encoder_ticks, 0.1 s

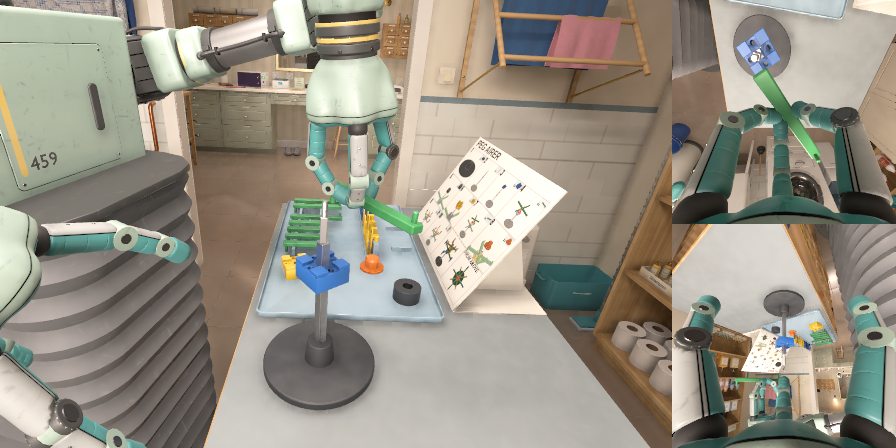R joints 78 80 -64 137 -94 79 81, 349 -235 268, 18 55 -81, -70 65 29, 142, tips 0 -82 147, 71 41 146, -71 41 146. L joints 106 9 -86 90 -126 127 86, 485 -1 316, 9 11 -99, 63 76 14, 9, tips 0 18 145, 6 -8 141, -5 -8 141. Torso joints 429. Base. Camera 552 -400 471, -19 88 -43, 97 24 5
2931,2963,1314,3603,976,2942,2966,142,0,-82,147,71,41,146,-71,41,146,3249,2154,1069,3071,615,3491,3028,9,0,18,145,6,-8,141,-5,-8,141,429,0,0,2048

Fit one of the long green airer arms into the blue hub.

2934,2962,1316,3602,977,2945,2967,142,0,-83,147,71,41,146,-71,41,146,3185,2156,1061,3098,578,3452,3067,0,0,-5,132,-11,7,126,12,7,126,427,0,0,2048
